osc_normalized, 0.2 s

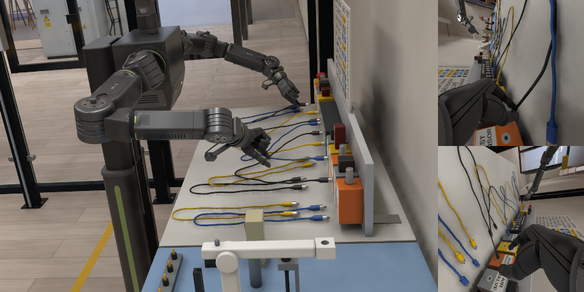R 418 -402 172, 64 2 -76, 0 100 3, 20, tips 13 17 105, 13 62 106, 5 37 62, -8 34 55, -18 32 50. L 519 406 54, 64 -3 -76, 1 100 -3, 0, tips 11 -30 105, 15 -44 106, 6 -37 55, -8 -34 49, -18 -34 45. Base. Camera 476 -1630 721, -13 92 -38, 99 10 -10

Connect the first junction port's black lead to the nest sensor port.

[0.000, 0.000, 0.000, 0.000, 0.000, 0.000, 0.51, 0.000, 0.000, 0.000, 0.000, 0.000, 0.000, 0.000, 0.000, 0.000, 0.000, 0.000, 0.000, 0.000, 0.000, 0.000, 0.020, 0.023, 0.021, 0.009, 0.000, 0.013, 1.00, 0.002, 0.004, 0.002, 0.001, -0.006, 0.001, 0.000, 0.000, 0.000, 0.000, 0.000, 0.000, 0.000, 0.000, 0.000, 0.000, 0.000, 0.000]
